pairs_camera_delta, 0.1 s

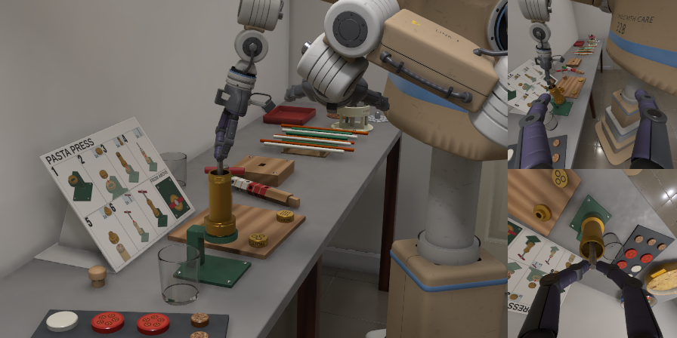R -72 -32 1401, -28 93 23, 24 30 -92, 7, tips 0 -11 146, 0 12 146. L 130 -108 1046, 14 7 99, 98 11 -15, 126, tips 0 75 146, 0 -74 147. Base. Camera 1583, 0 -95 -31

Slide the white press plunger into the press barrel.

R: position x=+1 y=+21 z=+7 rotation rx=-0.1 ry=+0.0 rz=+0.1 grip=-7 thumb thumb_x=+0 thumb_y=+14 thumb_z=-6 index index_x=+0 index_y=-22 index_z=-11 | L: position x=+0 y=+0 z=+0 rotation rx=-0.1 ry=+0.0 rz=+0.1 | base forward=+0 left=+0 turn_left=+0.0
